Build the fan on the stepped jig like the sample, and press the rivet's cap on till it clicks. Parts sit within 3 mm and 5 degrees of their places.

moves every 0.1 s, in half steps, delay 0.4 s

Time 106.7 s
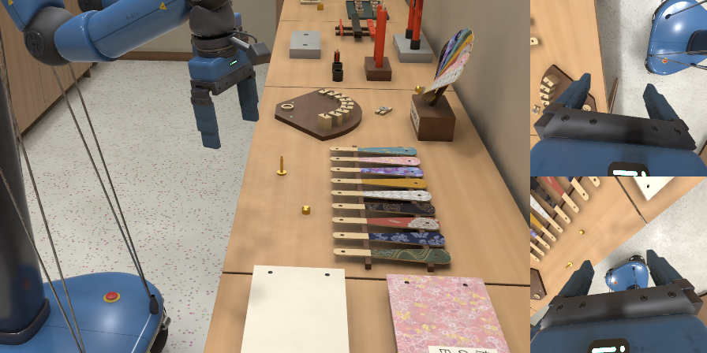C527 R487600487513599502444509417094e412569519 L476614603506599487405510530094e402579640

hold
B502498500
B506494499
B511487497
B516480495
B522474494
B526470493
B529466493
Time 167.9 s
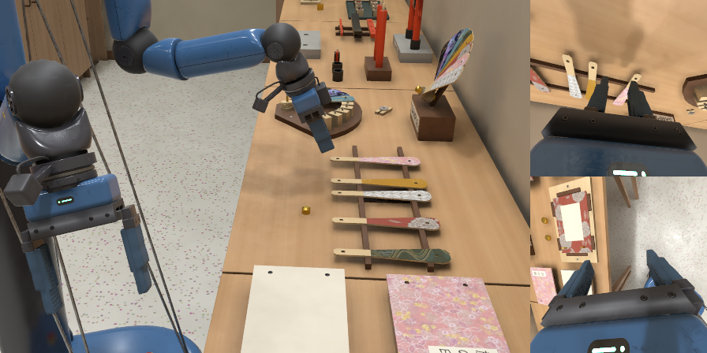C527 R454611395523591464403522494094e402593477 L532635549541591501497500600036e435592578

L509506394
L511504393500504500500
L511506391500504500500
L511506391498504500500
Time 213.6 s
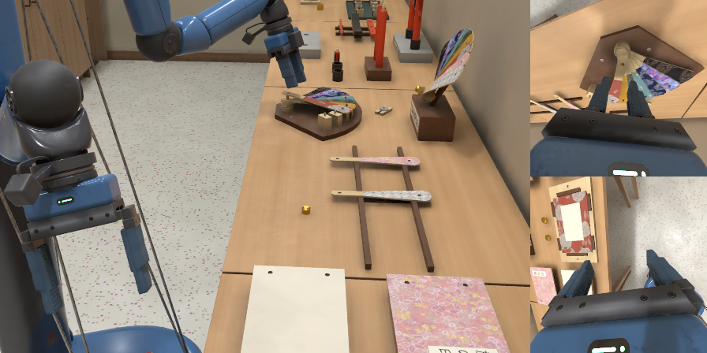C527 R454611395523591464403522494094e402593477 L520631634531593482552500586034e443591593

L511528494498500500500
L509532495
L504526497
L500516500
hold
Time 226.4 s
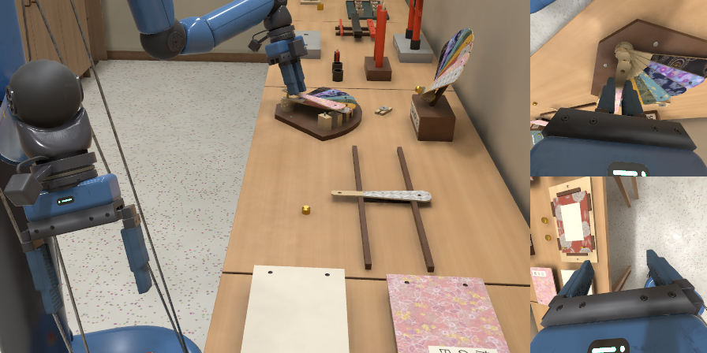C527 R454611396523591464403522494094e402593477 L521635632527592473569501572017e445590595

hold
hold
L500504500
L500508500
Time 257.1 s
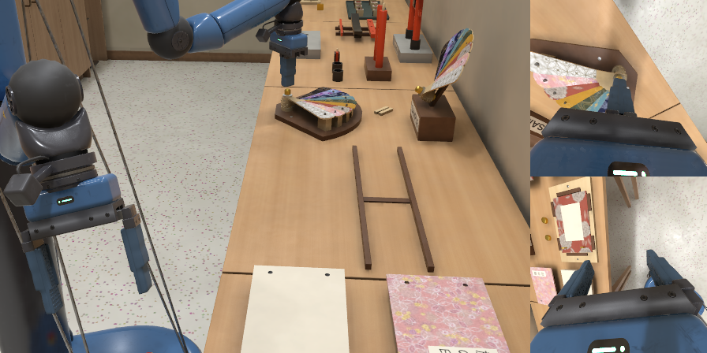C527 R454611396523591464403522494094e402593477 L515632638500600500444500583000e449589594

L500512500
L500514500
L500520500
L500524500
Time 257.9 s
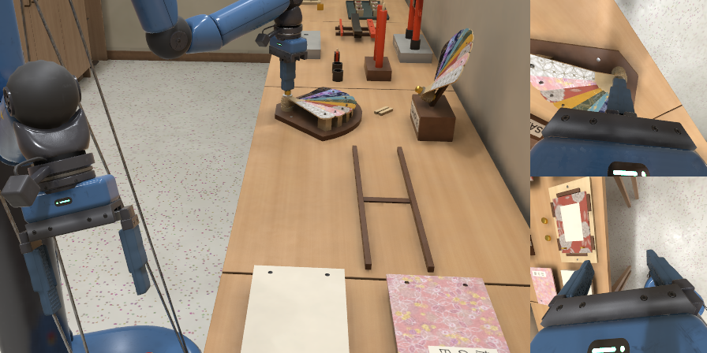C527 R453611395523591465403522494094e401592477 L515635638501600500444500583000e449589594

L498498500
L500488500
L500480500
L498482498
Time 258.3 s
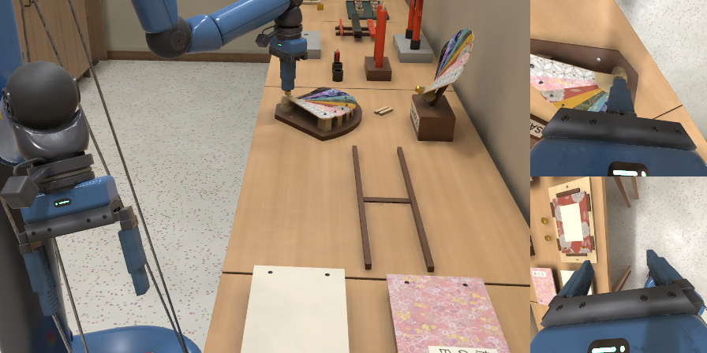C527 R453611395523591465403522494094e401593477 L515635638501600500444500583000e449589594

hold
hold
hold
hold
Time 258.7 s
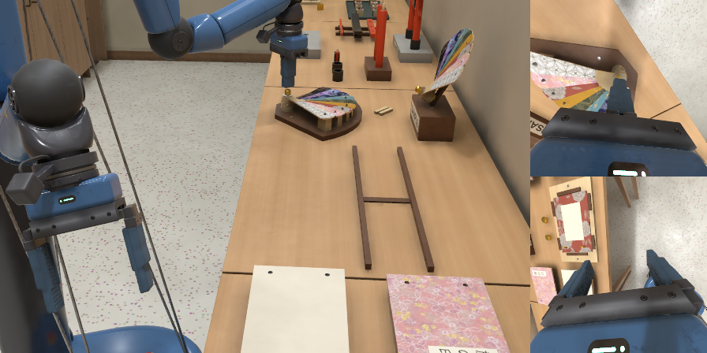C527 R454611396523591464403522494094e402593477 L515633638500600500444500583000e449589594

hold
L500482500502500498540
L495462497505500493540
L489458492510500484540
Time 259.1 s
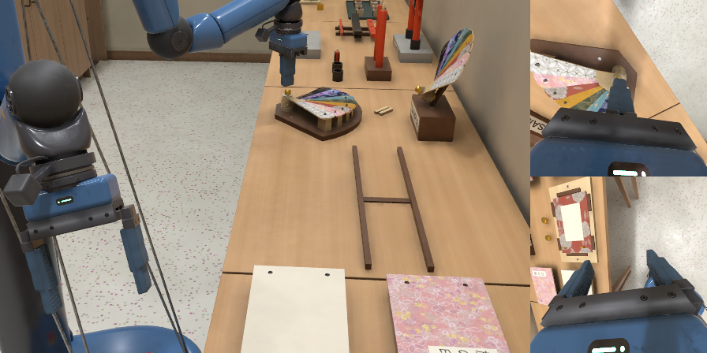C527 R454611395523591464403522494094e402593477 L514632637500600500444500583000e449589594

L484464488515500478540
L482464488520500473540
L480464489520500471540
L482468488518500473540
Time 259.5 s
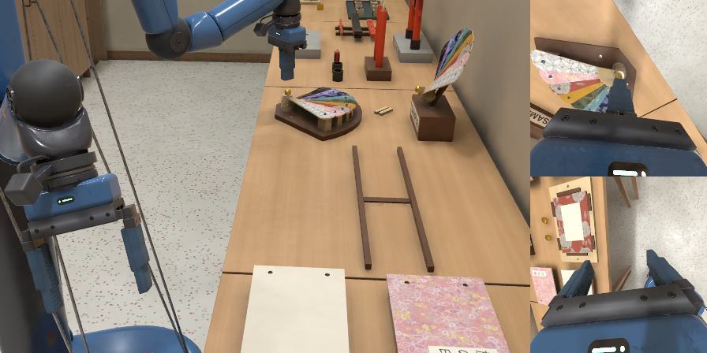C527 R454611396523591464403522494094e402593477 L514627637504600503444500583000e448590593

L484472490515500476540
L489480494512500482530
L493488497507500491500
L498494498503500495500
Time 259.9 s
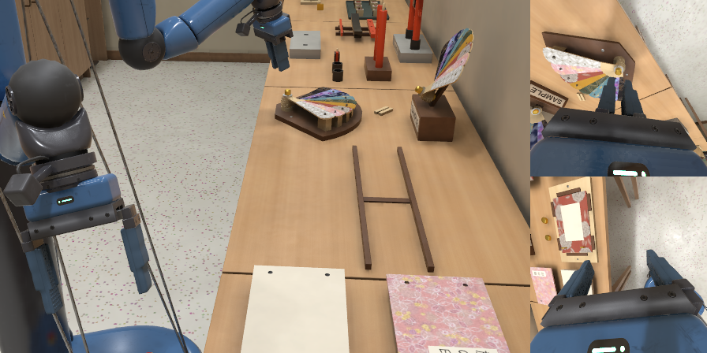C527 R454611395523591464403522494094e402593477 L510619635524596516444500583023e436592585

hold
hold
hold
hold
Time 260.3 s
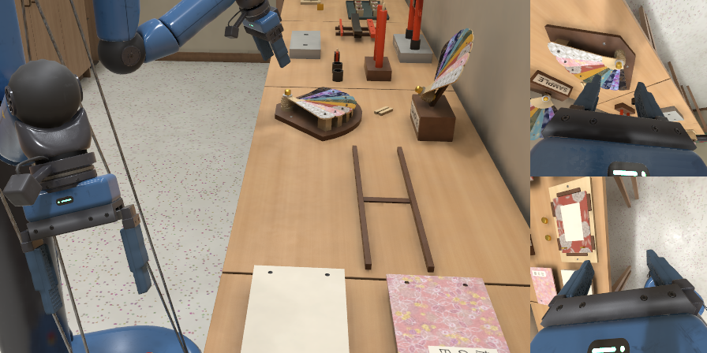C527 R453611395523591464403522494094e402593477 L508615633535591523444500583060e426593578

hold
hold
hold
hold
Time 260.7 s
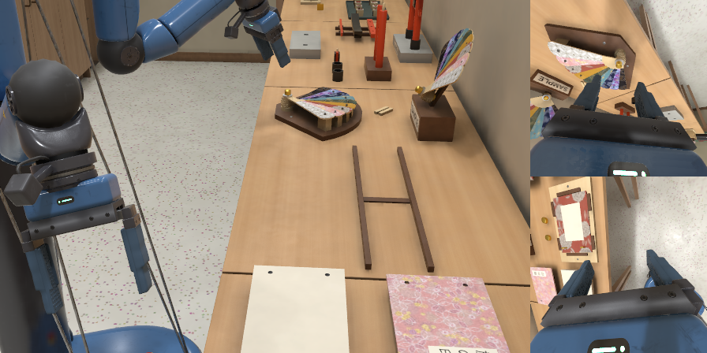C527 R454611396523591464403522494094e402593477 L508615633535590524444500583060e426592578

hold
hold
hold
hold
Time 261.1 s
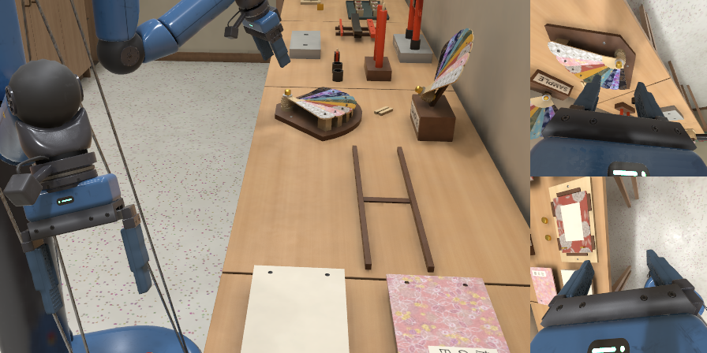C527 R454611395523591464403522494094e402593477 L508615633535590524444500583060e426592578

done
